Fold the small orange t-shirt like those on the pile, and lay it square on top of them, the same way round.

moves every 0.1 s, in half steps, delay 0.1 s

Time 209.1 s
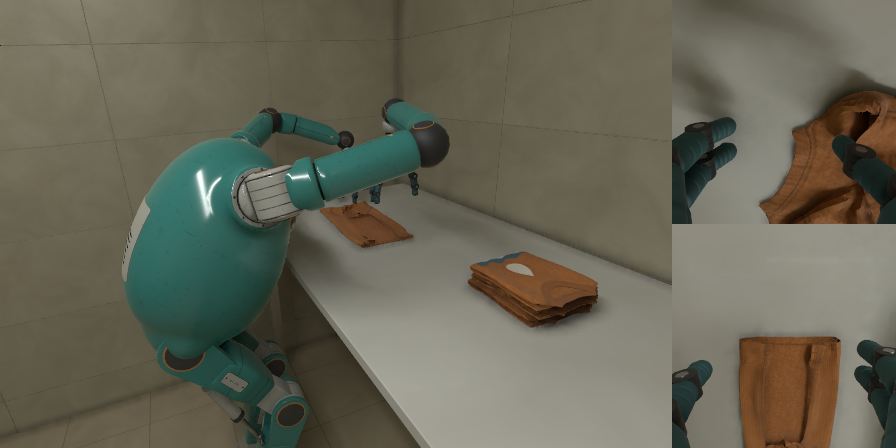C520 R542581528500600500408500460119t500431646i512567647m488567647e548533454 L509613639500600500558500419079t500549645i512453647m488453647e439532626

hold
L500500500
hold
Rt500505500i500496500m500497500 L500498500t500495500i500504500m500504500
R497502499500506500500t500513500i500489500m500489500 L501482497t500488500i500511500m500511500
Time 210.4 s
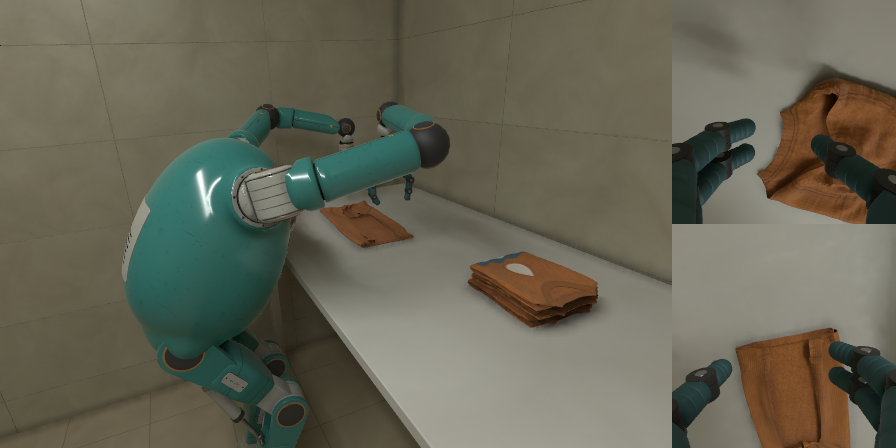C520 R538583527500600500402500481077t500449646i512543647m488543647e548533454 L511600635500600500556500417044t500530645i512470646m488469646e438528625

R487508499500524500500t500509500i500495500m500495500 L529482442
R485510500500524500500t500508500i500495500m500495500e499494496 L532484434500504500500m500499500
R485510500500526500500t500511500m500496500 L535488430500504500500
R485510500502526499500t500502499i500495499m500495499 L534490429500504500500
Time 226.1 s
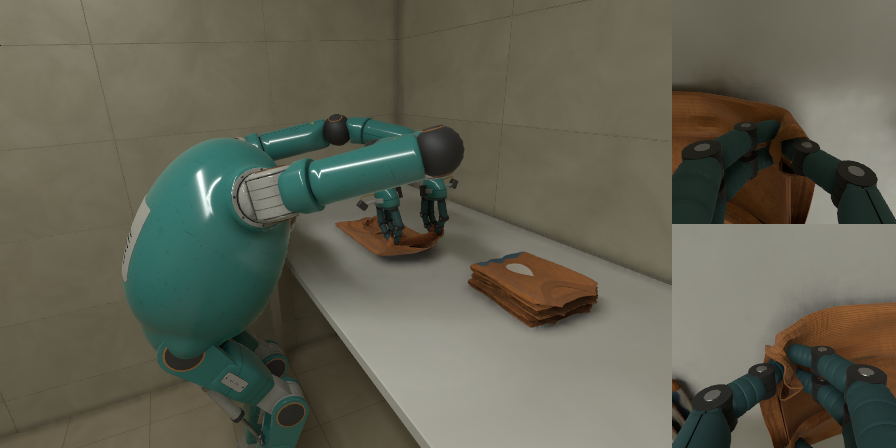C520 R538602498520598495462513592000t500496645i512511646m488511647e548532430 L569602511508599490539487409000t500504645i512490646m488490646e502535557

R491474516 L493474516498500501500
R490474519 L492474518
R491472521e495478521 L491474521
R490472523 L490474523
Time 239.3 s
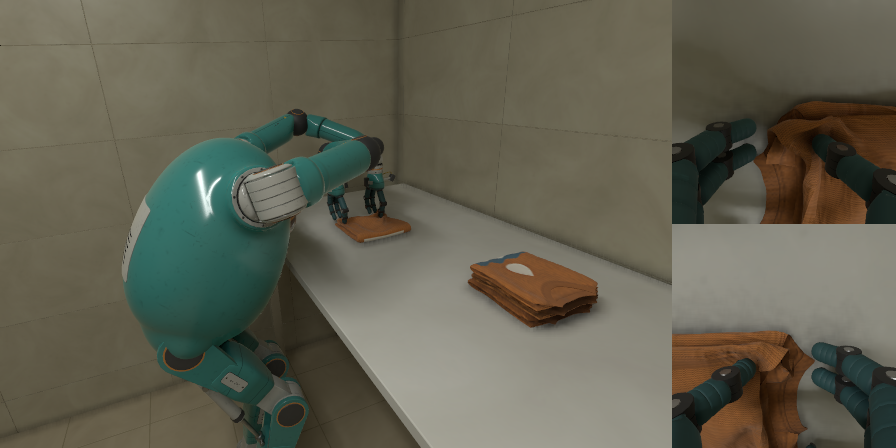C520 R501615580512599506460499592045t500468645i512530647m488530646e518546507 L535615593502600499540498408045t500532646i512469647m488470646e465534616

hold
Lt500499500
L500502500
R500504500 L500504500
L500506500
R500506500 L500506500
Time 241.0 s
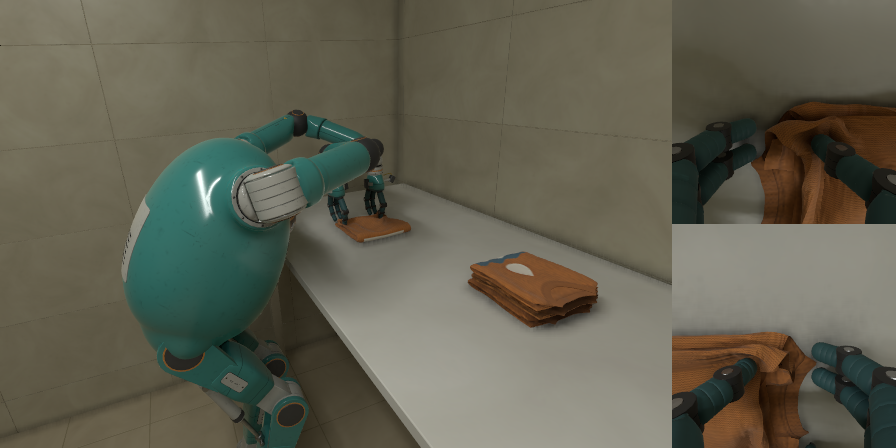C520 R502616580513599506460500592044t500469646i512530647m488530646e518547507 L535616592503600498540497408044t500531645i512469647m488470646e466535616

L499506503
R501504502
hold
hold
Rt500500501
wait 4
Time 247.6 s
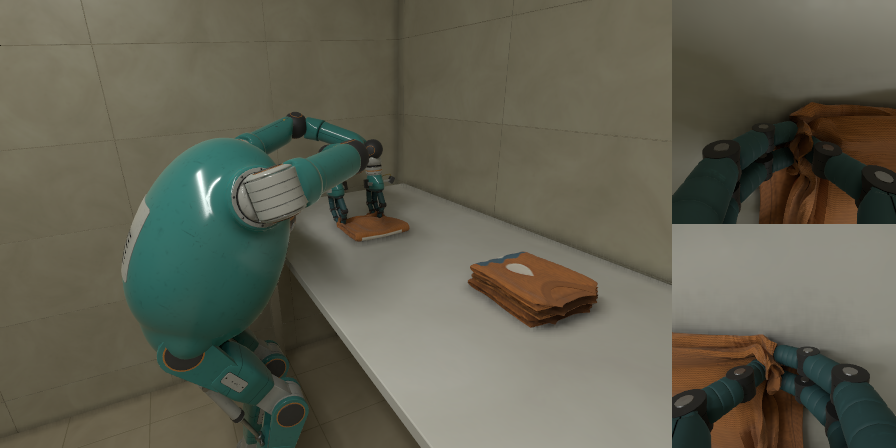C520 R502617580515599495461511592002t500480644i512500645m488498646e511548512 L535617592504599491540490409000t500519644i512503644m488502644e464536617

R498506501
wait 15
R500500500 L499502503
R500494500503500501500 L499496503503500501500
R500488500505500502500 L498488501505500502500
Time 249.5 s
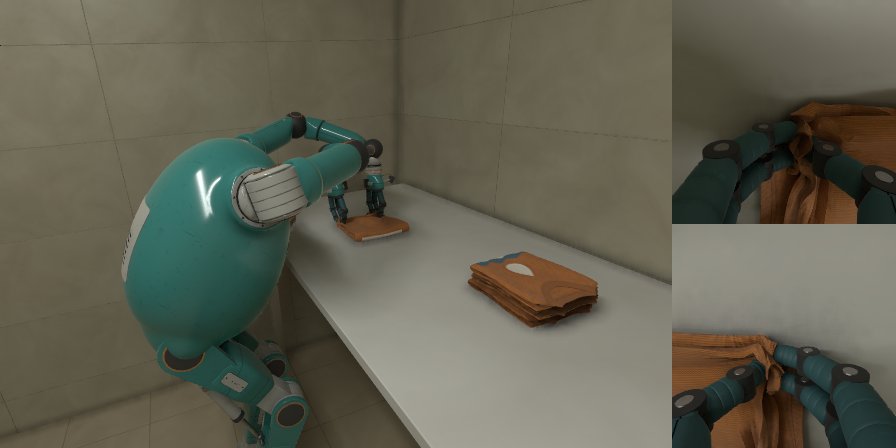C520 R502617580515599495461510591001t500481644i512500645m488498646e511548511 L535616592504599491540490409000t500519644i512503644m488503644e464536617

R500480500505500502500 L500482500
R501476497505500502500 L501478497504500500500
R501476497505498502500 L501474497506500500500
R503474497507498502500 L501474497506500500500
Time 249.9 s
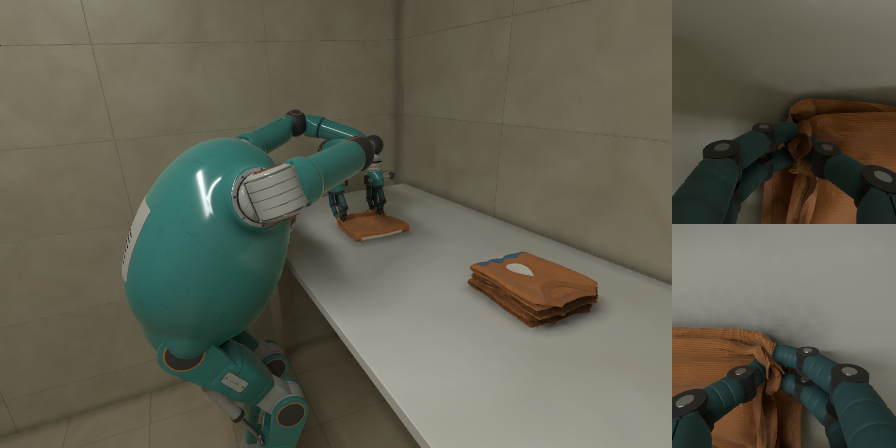C520 R502613580513599499461506592001t500481644i512500645m488498645e514546510 L535612592503600494540493409000t500518644i512503644m488503644e464534617

R502474495506500500500 L503474497504500500500
R503474492506500500500 L504474494507500502500
R503474490507500502500 L503476492507500502500
R505474490507500502500 L503476490507500502500
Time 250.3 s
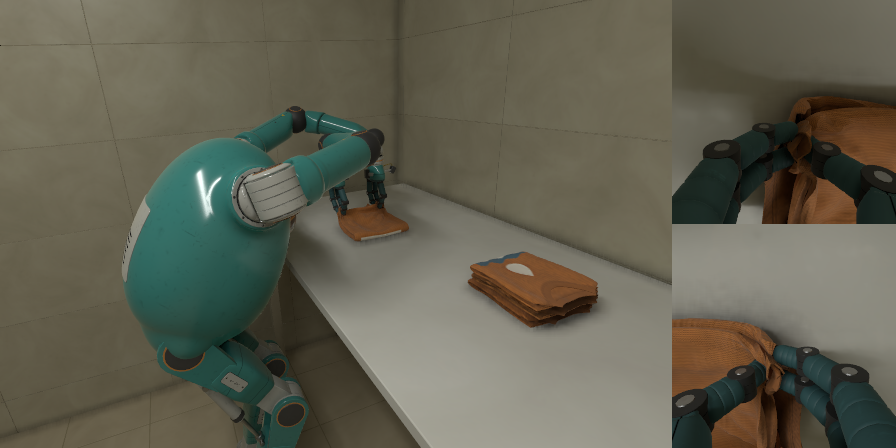C520 R502607578513599504460502592000t500481644i512500645m488498646e518542506 L536606591503600499540498408000t500518644i512503645m488503644e464531616

R505476491507500502500 L503476490507500502500
R503480492507500502500 L505478490507500502500
R503480490504500500500 L505482491506500500500
R505482491504500500500e512484487 L505484491506500500500
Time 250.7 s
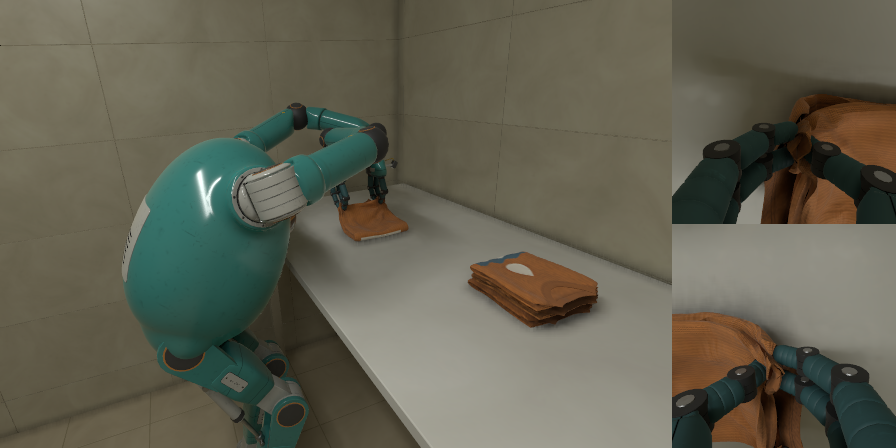C520 R503602576512599509460496592000t500482644i512500645m488498646e523540502 L536601589502600504540503408000t500518644i512503645m488502644e466528613

R504486494e510484487 L503486492504500500500e507488491
R502494495 Le506492493
hold
R500502500500500500500
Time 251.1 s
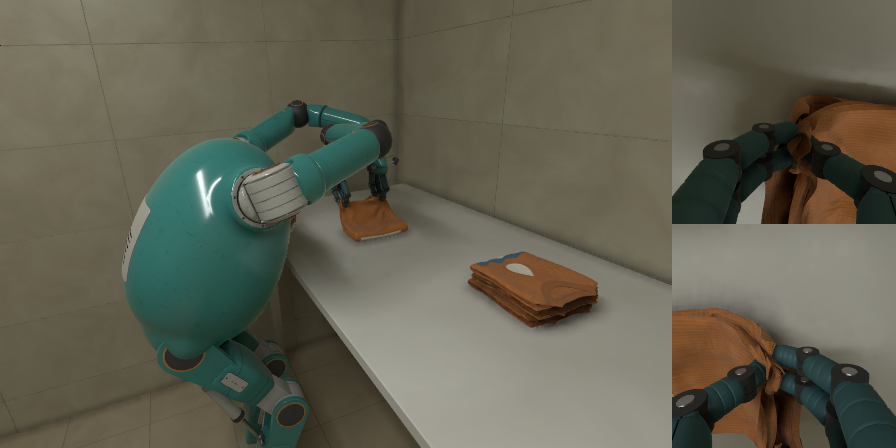C520 R504599575512599511460495592000t500482644i512500645m488498646e525537500 L537599588502600507540506408000t500518644i512503645m488502644e467526612

hold
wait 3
R498500501 L500498500
R498498501 L500496500
R500494500502500499500 L499492503
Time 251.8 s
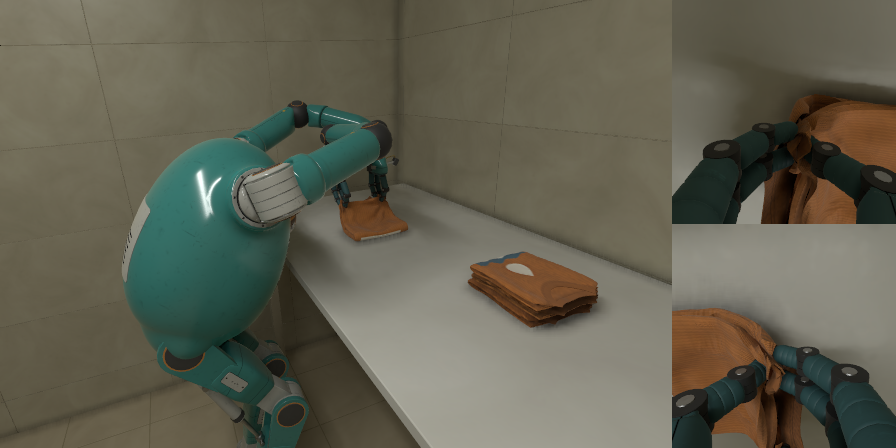C520 R504599575512599511460495591000t500482644i512500645m488498646e525537500 L537599588502600507540505408000t500518644i512503645m488502644e467526612

R501490502 L499490503
R499488503503498501500 L499488503503498501500
R499486503 L500486504
R501484502 L500482506
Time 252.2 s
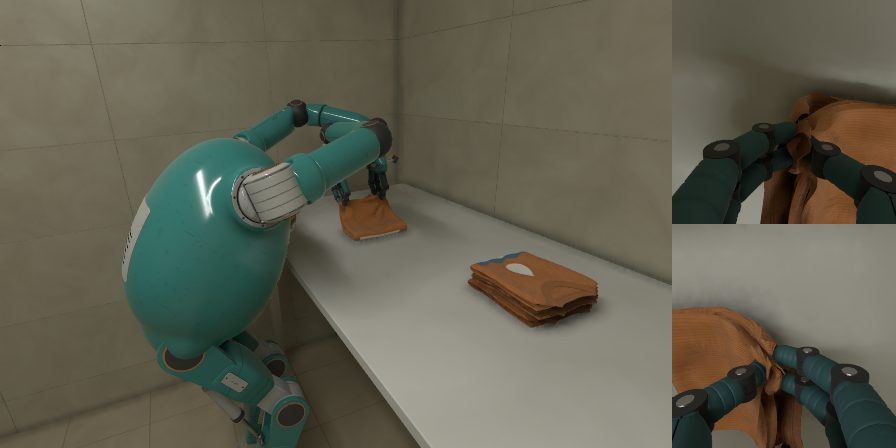C520 R504598576512599512459493591000t500482644i512500645m488498646e525536499 L537597589502600507540506409000t500518644i512503645m488502644e467525612

R500482504 L498480507502500499500
R498480507502498499500 L497478508504498500500
R498478507503498501500 L497476510
R500476506503498501500 L498476511503498501500
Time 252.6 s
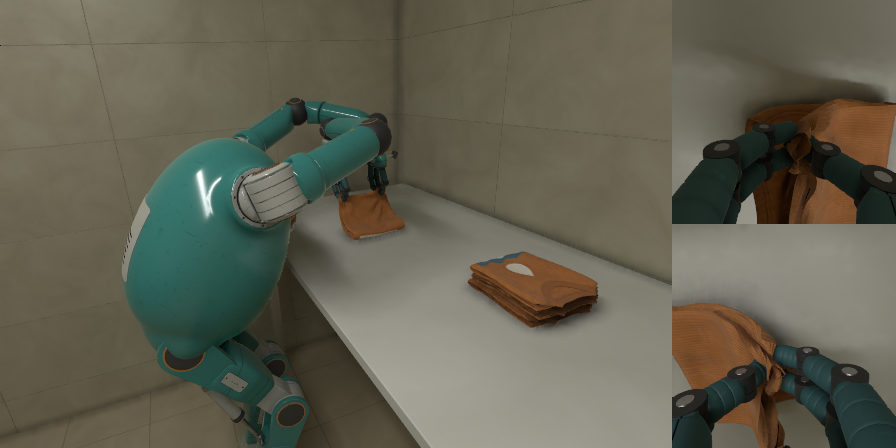C520 R503594577511598513459493591000t500482644i512500645m488498646e524534500 L536593590502600509541508409000t500518644i512503645m488502644e466524612

R501476508503498501500 L498476511503498501500
R499476509504498500500 L497474514504498500500
R498474511504498500500 L496472517504498500500
R497472514504498500500 L497472519507498502500
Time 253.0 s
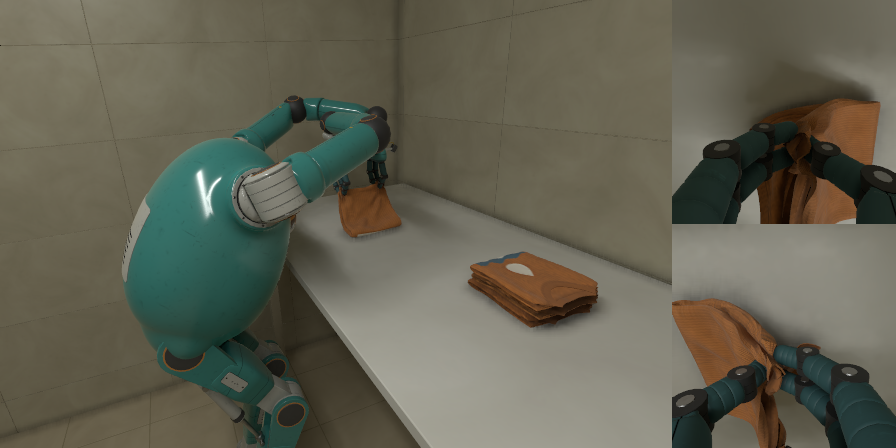C520 R504588578510598516457490590000t500482644i512500645m488498646e524532499 L536587593501599512542510410000t500518644i512503645m488502644e465522612

R497474514507496502500 L495472521507496502500
R498474516507496502500 L494472524507496502500
R498472518507496502500 L495472526507496502500m500514492e492484497
R497472520507496502500 L493474526507496502500e494484496
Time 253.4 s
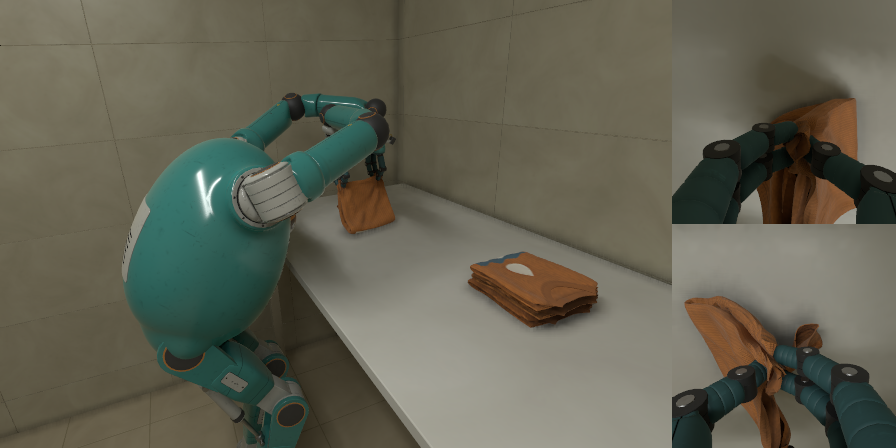C520 R503582582509597520455486588000t500482644i512500645m488498646e523530500 L535581598500599517545515412000t500518644i512503645m488502644e464520611

R495472521507496502500 L494474528507496502500
R496474523509496501500 L494474528510496503500
R496476523509496501500 L494476528510496503500
R498476522510496503500 L495478530510496503500
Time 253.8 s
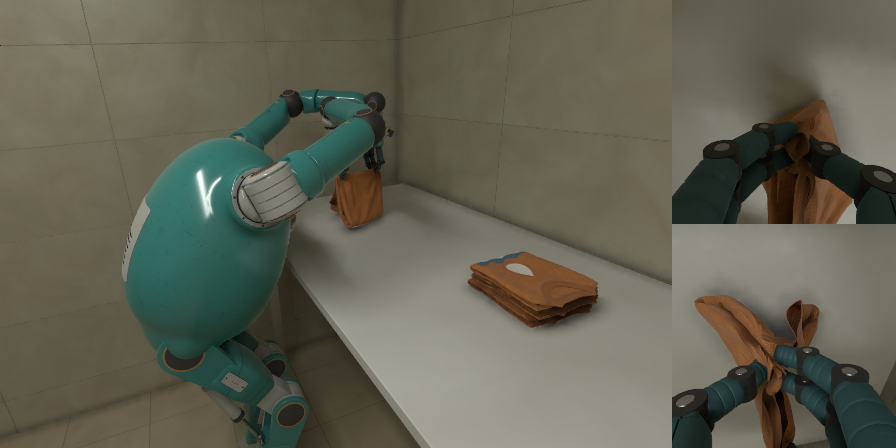C520 R502576587508596526453480586000t500482644i512500645m488498646e521529501 L533575604498597522547521414000t500518644i512503645m488502644e462517611

R497476525510494503500 L493478533509496501500
R498478527509494501500 L492480533509496501500
R498480527509494501500e489490504 L492480533510494503500i500516491
R496480527511494502500 L492482533510494503500
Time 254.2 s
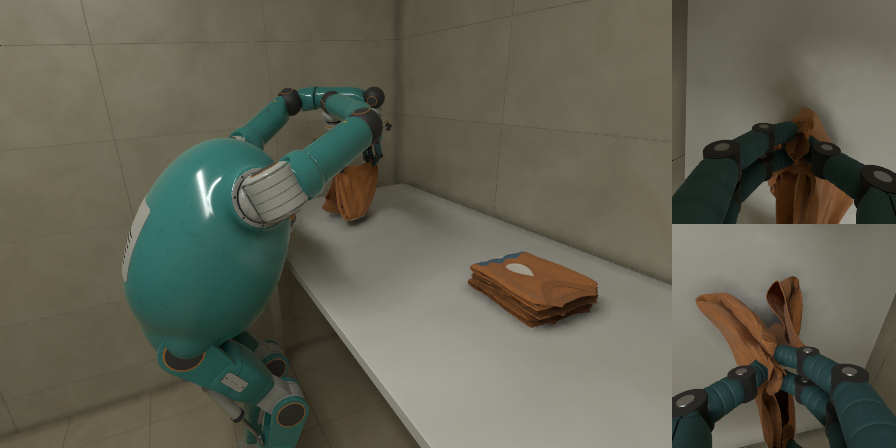C520 R502571592505594533450474583000t500482644i512500645m488498646e519528502 L532570611496596529549527417000t500518644i512503645m488502644e461515611

R498480527511496502500 L495482530510496503500
R497484525510496503500 L493484533510496503500
R497484525510494503500 L493484531509496501500
R497484525509494501500 L493486531509496501500
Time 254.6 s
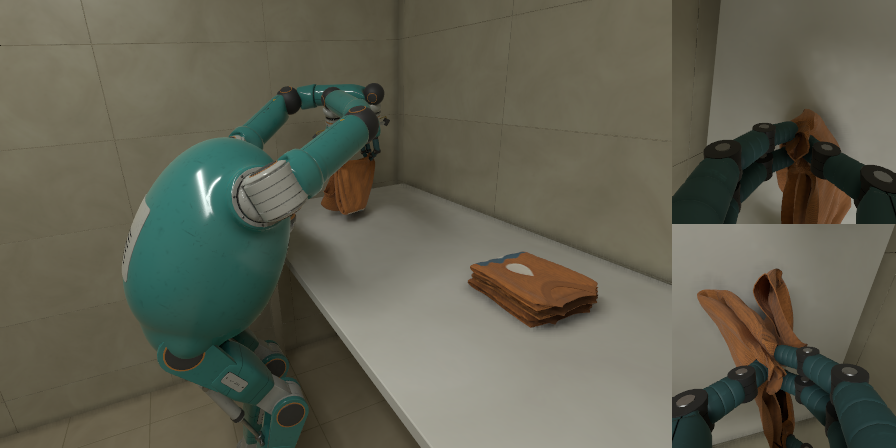C520 R501567598502592540447467578000t500482644i512500645m488498646e517527504 L530566618493593535552534421000t500518644i512503645m488502644e461514610

R497486525509496501500 L495488530509496501500
R496486523510496503500 L494488528509496501500
R498488522510496503500 L495488526509496501500
R497490520507496502500 L494490524507496502500
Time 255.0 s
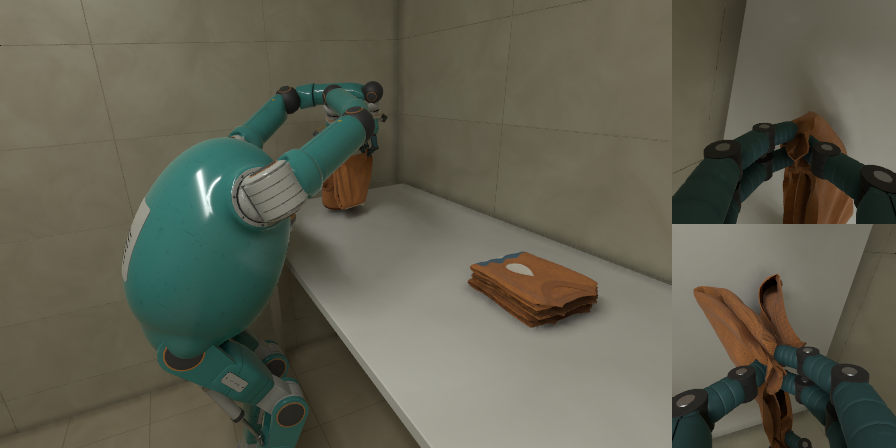C520 R500564604499589546445461574000t500482644i512500645m488498646e515528505 L529564625491591541554539425000t500518644i512503645m488502644e460514611

R498492518507496502500 L494490524507496502500
R498490518507496502500 L495492521507496502500
R498492518506496500500 L497492519505498502500
R497494514504496500500 L496494517505498502500
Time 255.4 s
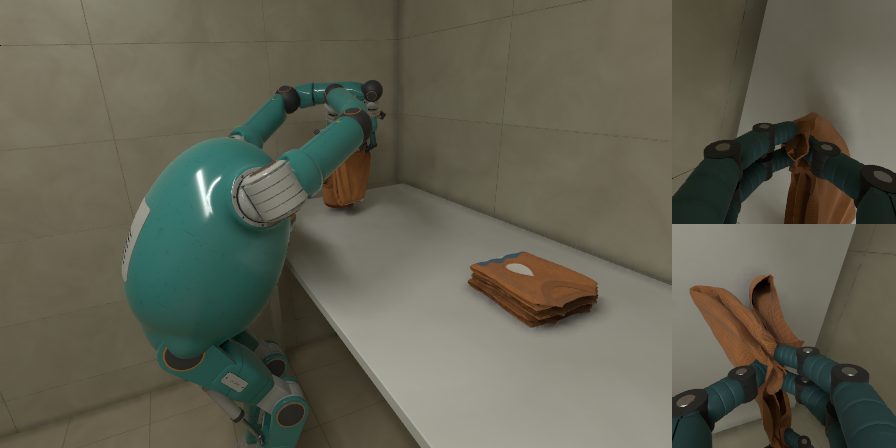C520 R500561608497586551443457570000t500482644i512500645m488498646e513528507 L527561630489589545556543429000t500518643i512503645m488502644e459514611

R498494511504498500500 L497494514504498500500
R500496511504498500500 L498496511504498500500
R499496509 L498496511
R500498504503500501500
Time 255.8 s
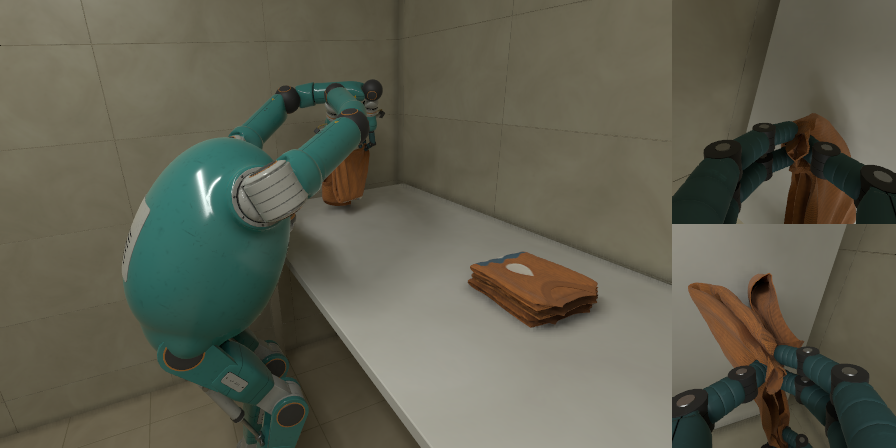C520 R499560611496584553441454567000t500482643i512500645m488498646e511529508 L527560634487587548556546431000t500518643i512503645m488502644e459513611

R499498503 L500500504
hold
L500500500502498499500
hold
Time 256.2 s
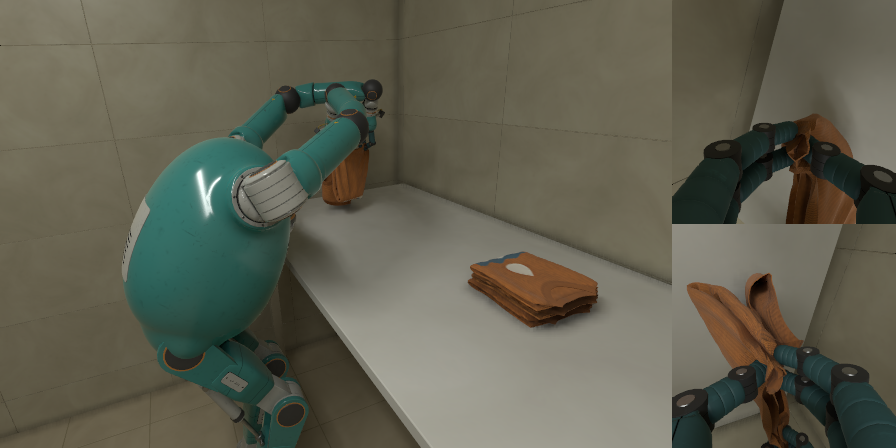C520 R499560612495584554442453567000t500482643i512500645m488498646e511529508 L527560635487587548556546431000t500518643i512503645m488502644e459514611

L500500500500500500500
L500500500
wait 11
R499500498 L501500497
R500502496 L502502495
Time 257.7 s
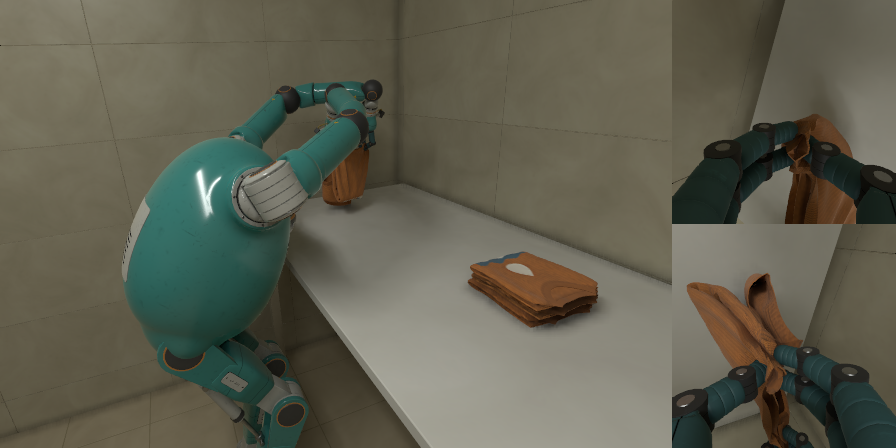C520 R499560612495584554442453567000t500482643i512500645m488498646e511529508 L527560635487587548557546432000t500518643i512503645m488502644e459514611

R503506492 L503506490
R505506490 L505508490e504496494
R504506488 L504508488500502500500
R503508486 L505508485
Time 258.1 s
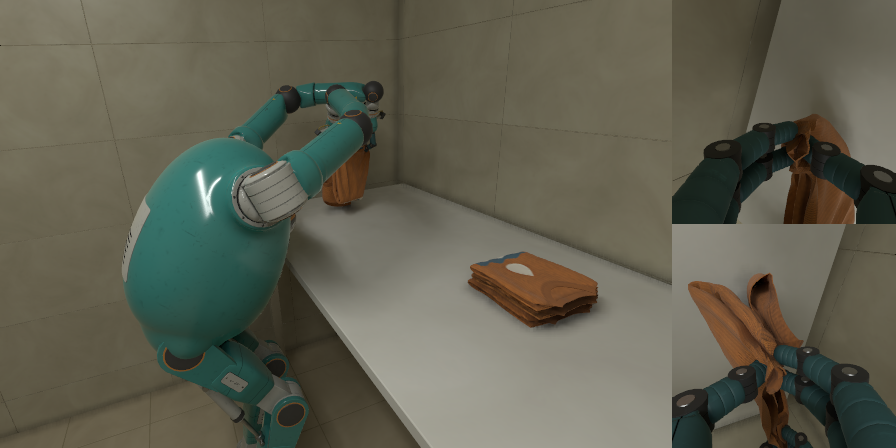C520 R500561610495584554442453567000t500482643i512500645m488498646e513530507 L527561633487587548557547432000t500518643i512503645m488502644e460513610

R505510485498500501500 L504510483498500501500
R508512482498502501500 L505512481
R507514480e523498482 L508514477498502501500
R509514479500502500500 L509516475
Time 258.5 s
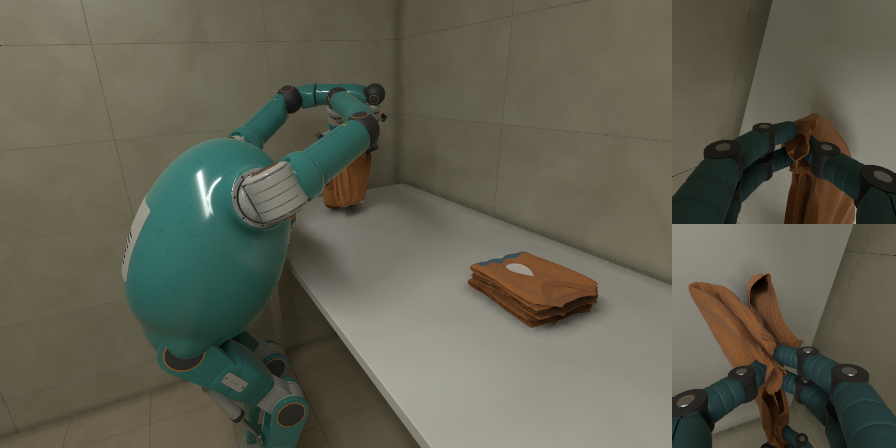C520 R501564606495584554442454567000t500482643i512500645m488498646e518531504 L528564629487587548556546431000t500518643i512503645m488502644e461513609

R506514476 L509516475500502500500
R508518476498502501500 L509516475500502500500
R509518475498502501500 L508518471
R511518472498502501500 L509520468499502503500
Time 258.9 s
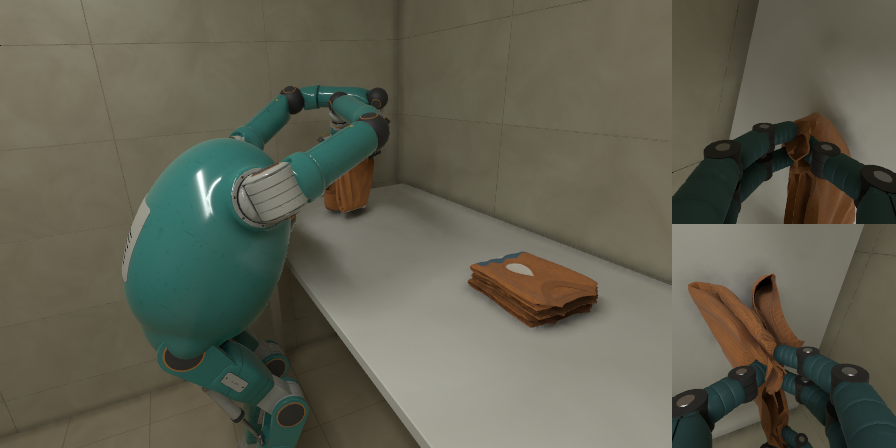C520 R503567601496584553444454568000t500482643i512500645m488498646e523531500 L530567623488587548555546430000t500518643i512503645m488502644e463514608

R510520470498502501500 L511520468
R509522468498502501500 L513522467498502501500
R509522468 L513522467
R511522468498502501500 L512522465498504501500
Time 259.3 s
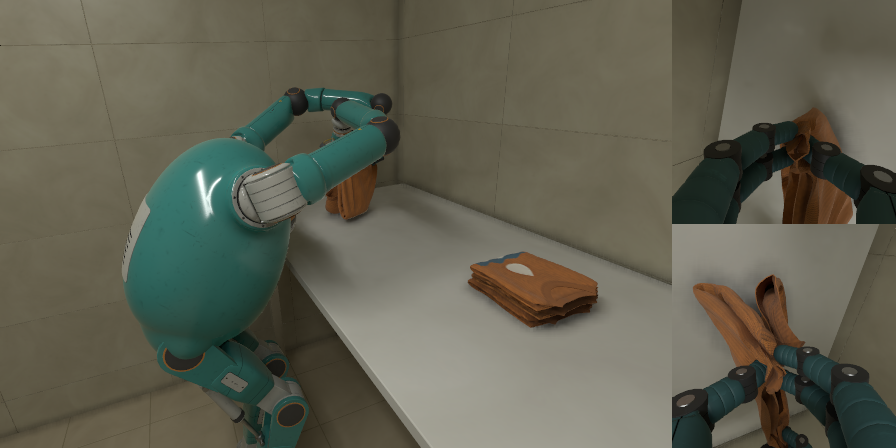C520 R505572595496585553445454570000t500482643i512500645m488498646e529533494 L533572616487587547553546429000t500518643i512503645m488502644e467515607

R511524468498504501500 L511524463
R511524468e523506472 L513524463
R512524465498502501500e524504469 L513524463498502501500e519502484
R513524463498502501500e524506467 L513526461498504501500
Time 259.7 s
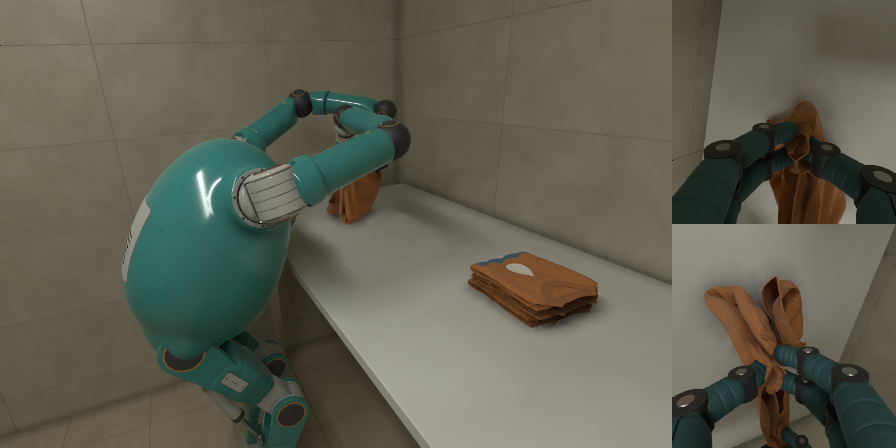C520 R507577587497585552446455571000t500482643i512500645m488498646e534535488 L536577608488588547552546427000t500518643i512503645m488502644e471517604

R511526463498502501500 L513524461
R511528463498502501500 L513528461498502501500
R513526463498504501500 L514526460498504501500
R513526463 L514526460
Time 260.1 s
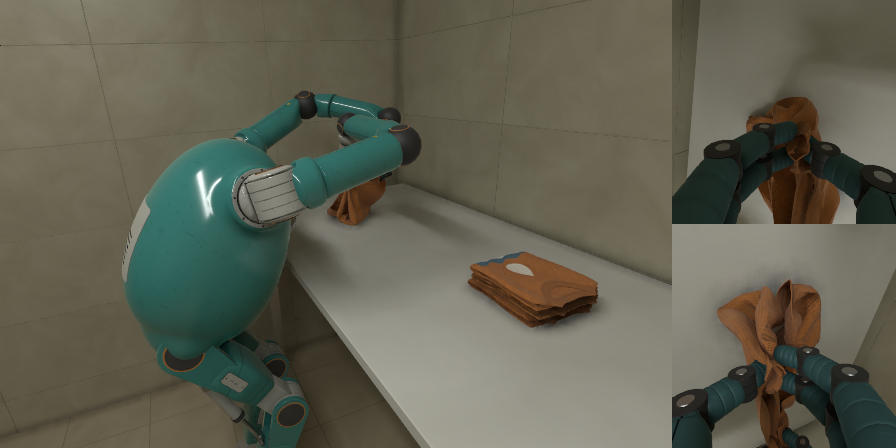C520 R510583579497586551448455573000t500482643i512500645m488498646e539537481 L538583599489588546550545426000t500518643i512503645m488502644e476518601

R513526463498502501500 L516526457498502501500
R513526463498502501500 L516526457498502501500
R513528461498504501500 L514526458498504501500
R513528461498504501500 L514528458
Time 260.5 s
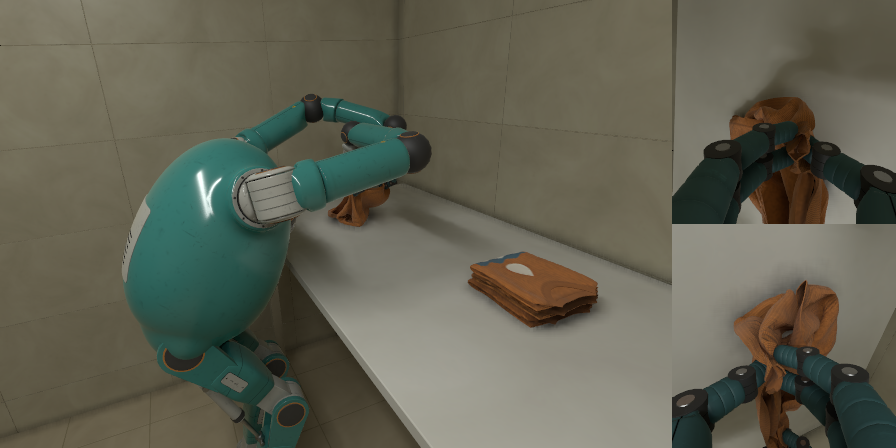C520 R512589571498586550450456574000t500482643i512500645m488498646e544540474 L542589590489588545548545424000t500518643i512503645m488502644e481521596

R513526463 L514528458498502501500
R511526463498502501500e512504465 L514526458498504501500
R513526463498504501500 L514524460
R513526463498504501500 L514526460500502500500
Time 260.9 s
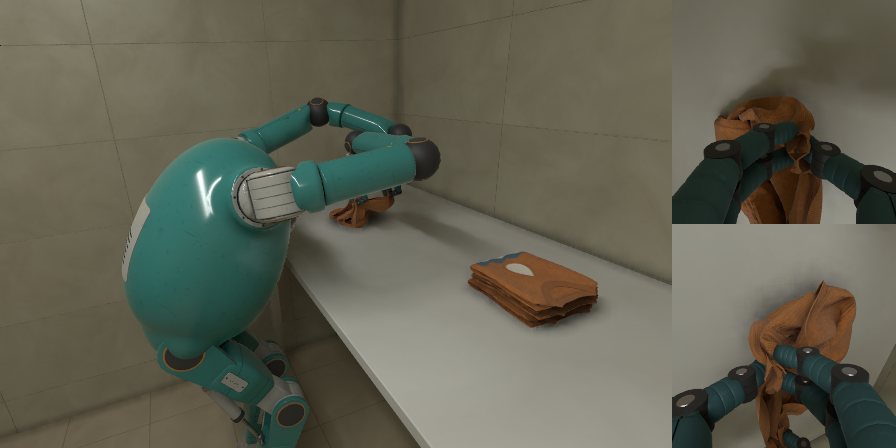C520 R515594562498587549452456576000t500482643i512500645m488498646e547543466 L545594581490589545546544423000t500518643i512503645m488503644e487524591

R511528461 L514528458498504501500
R511522463498502501500 L514522460
R513522463 L513520461498502501500
R513522463498502501500 L513520461
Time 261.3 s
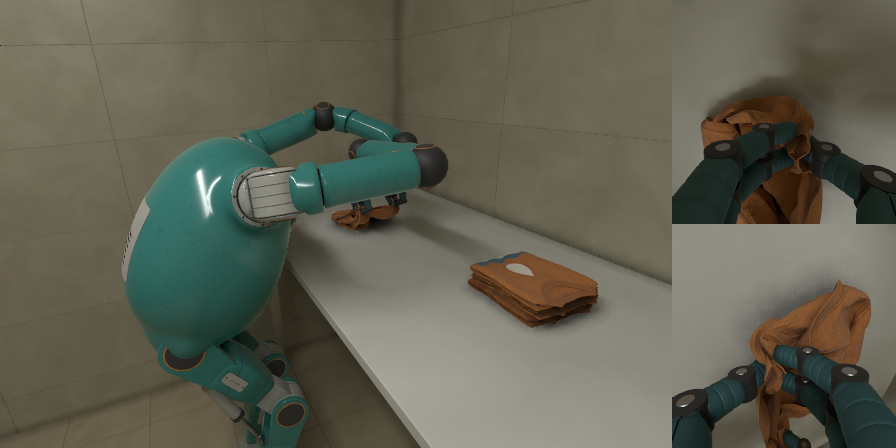C520 R518600554499587549454456577000t500482643i512500645m488498646e549545459 L548600572490589544544544421000t500518643i512503645m488503644e492527585

R512520465498504501500 L514518460498504501500
R512518465 L515518462
R512516465498502501500 L513516463500502500500
R510516466498502501500 L511514463500502500500
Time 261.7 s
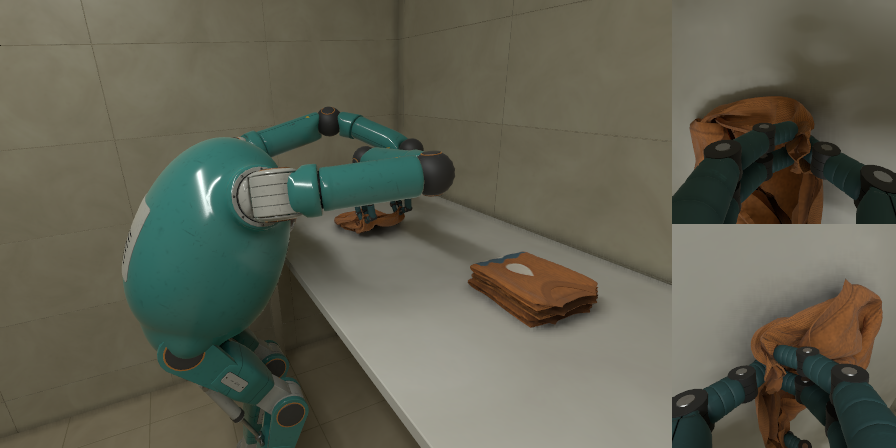C520 R520604546499588548455457578000t500482643i512500645m488498646e551548451 L551604563490590543542543420000t500518643i512503645m488503644e496531579

R511514468498502501500 L512514465498504501500
R511514468498502501500 L511514468
R510512470498502501500 L511512468
R511510472e501496470 L510510470500502500500
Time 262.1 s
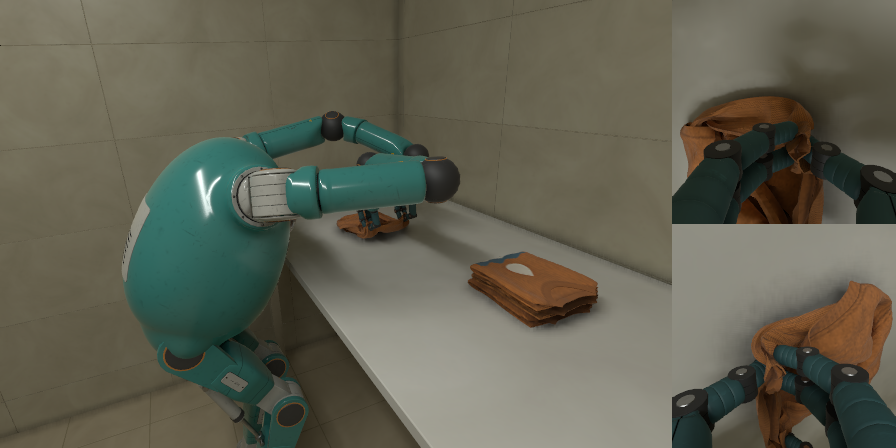C520 R522607539499588547457458580000t500482643i512500645m488498646e551549444 L553607556490590543540543419000t500518643i512503645m488503644e499534573

R509510473498502501500 L510510470
R507510474498504501500 L509508473498502501500
R508508476 L509508475498502501500
R506508478 L508508477
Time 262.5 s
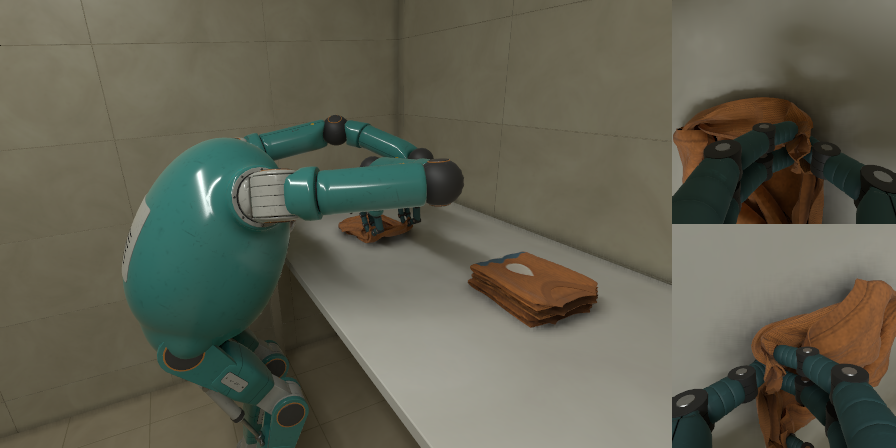C520 R524609533500589546459458581000t500482644i512500645m488498646e551549438 L555609549491590542539542418000t500518643i512503645m488503644e501537567

R508508482 L507506480500502500500
R504506483 L505504481
R505504485498502501500 L505504485
R504504488 L506504487
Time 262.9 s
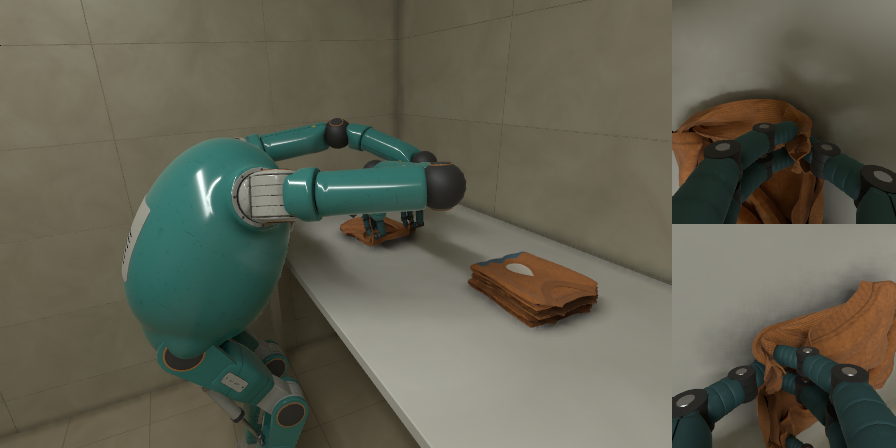C520 R526611529500589546459458581000t500482644i512500645m488498646e551550433 L556610545491590542538542418000t500518643i512503645m488503644e502539563

R503504490 L505502491500502500500
R502502493 L503502492
hold
hold
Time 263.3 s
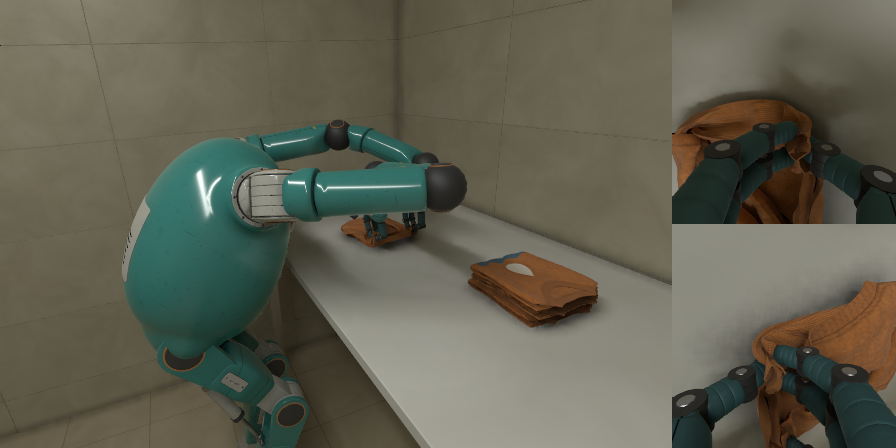C520 R526611527500589545460458582000t500482644i512500645m488498646e551550431 L557611543491590542537542417000t500518643i512503645m488503644e503540560

hold
hold
L500504500493500498500e499494509
L502506499486500497500
L502508499481498497500
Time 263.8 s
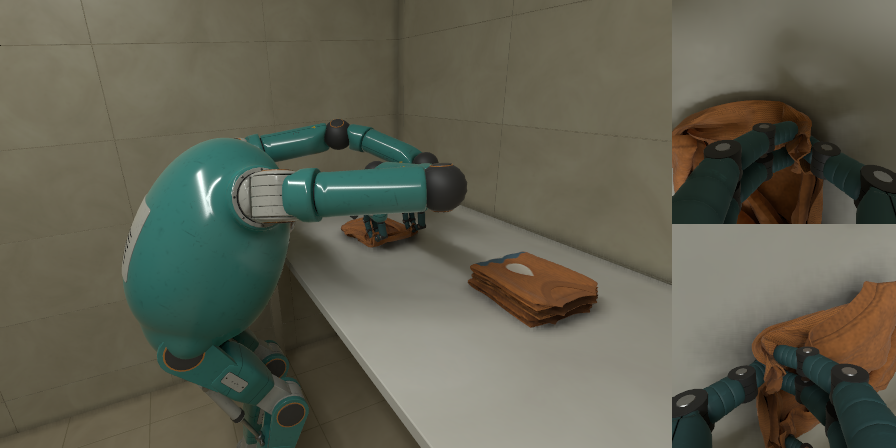C520 R526611527500589545460458582000t500482644i512500645m488498646e551550431 L557612543492592539538539416000t500518643i512503645m488503644e503539561

L502510499481498497500
L502510499483500496500
L502506499483500496500
L500504500
